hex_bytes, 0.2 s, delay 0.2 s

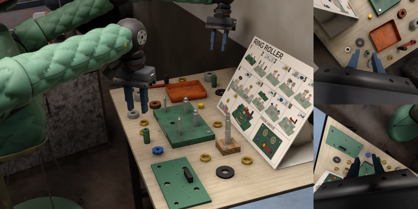R -92 489 930, 0 100 -1, -87 0 49, 36. L 209 515 1447, -16 95 -27, -86 0 51, 36. Camera 700, -4 46 89, 100 8 0

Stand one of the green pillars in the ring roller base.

70883490A7F980C5F0ACF7468449138B88C564DACF
